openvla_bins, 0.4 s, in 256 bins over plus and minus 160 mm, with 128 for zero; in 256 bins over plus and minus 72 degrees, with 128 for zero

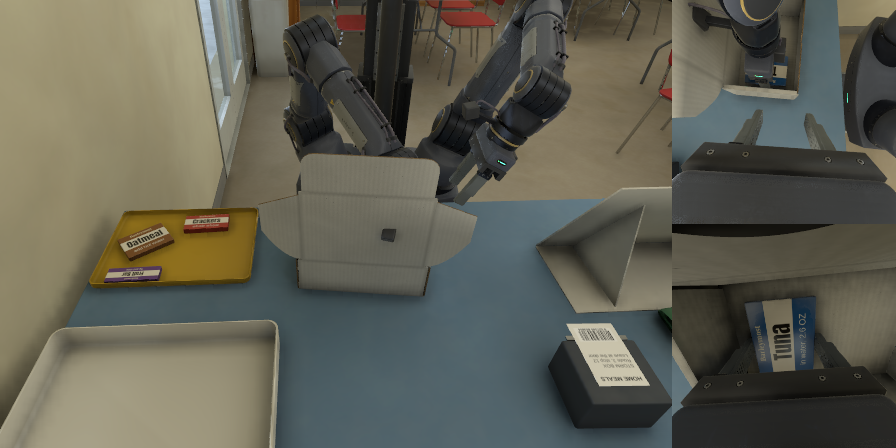R 106 75 933, -1 77 63, -100 -6 5, 84. L 243 -71 865, -45 67 59, 7 -63 77, 60. Base. Camera 665, 1 -77 -63

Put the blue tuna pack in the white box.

128 124 125 128 128 128 221 128 128 128 128 128 128 138 128 128 128
